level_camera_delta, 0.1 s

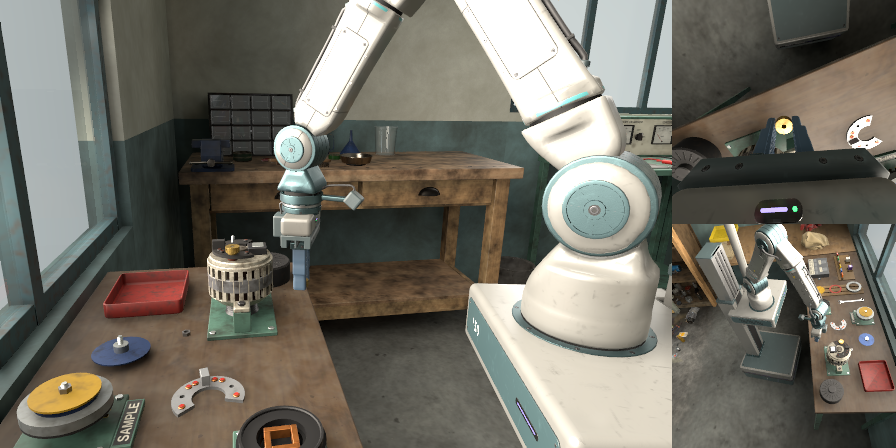R -53 307 747, 0 100 0, -10 0 -99, 22. Base. Camera 412, 1 27 96, 100 -2 0

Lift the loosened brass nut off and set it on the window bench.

R507547496500502500478
